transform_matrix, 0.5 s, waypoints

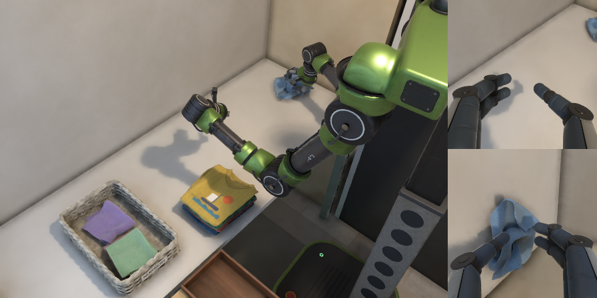R 590 -402 907, 66 -18 -73, 72 -10 68, 35, tips 0 -27 146, 12 26 147, -12 25 147. L 650 75 1013, 56 -49 -66, -74 -65 -14, 33, tips 0 26 145, 12 -24 147, -12 -24 147. Base. Camera -140 978 2050, 44 -54 -72, -77 -64 1
right matrix: 0.196 0.722 0.664 0.590 0.979 -0.102 -0.178 -0.402 -0.061 0.685 -0.726 0.907; gripper: 0.035; thumb: 0.000 -0.027 0.146; index: 0.012 0.026 0.147; middle: -0.012 0.025 0.147
left matrix: 0.364 -0.743 0.561 0.650 -0.574 -0.654 -0.493 0.075 0.733 -0.142 -0.665 1.013; gripper: 0.033; thumb: 0.000 0.026 0.145; index: 0.012 -0.024 0.147; middle: -0.012 -0.024 0.147
base: 0.000 0.000 0.000

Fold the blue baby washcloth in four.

right matrix: 0.444 0.666 0.600 0.625 0.877 -0.185 -0.443 -0.419 -0.184 0.723 -0.666 0.866; middle: -0.012 0.024 0.147
left middle: -0.012 -0.025 0.147
